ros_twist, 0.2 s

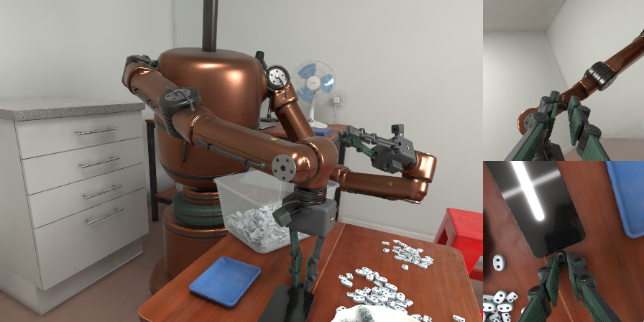R 740 74 621, 0 0 -100, -78 -63 0, 15. L 597 258 899, 3 -93 37, -77 -25 -58, 17. Camera 1235 -217 1022, -93 28 -25, 28 96 2

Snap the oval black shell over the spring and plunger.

right_twist: {linear: {x: -0.023, y: 0.017, z: 0.025}, angular: {x: 0.00, y: 0.00, z: 0.00}}
right_gripper: {position: 0.012}
left_twist: {linear: {x: 0.000, y: 0.000, z: 0.000}, angular: {x: 0.00, y: 0.00, z: 0.00}}
left_gripper: {position: 0.010}
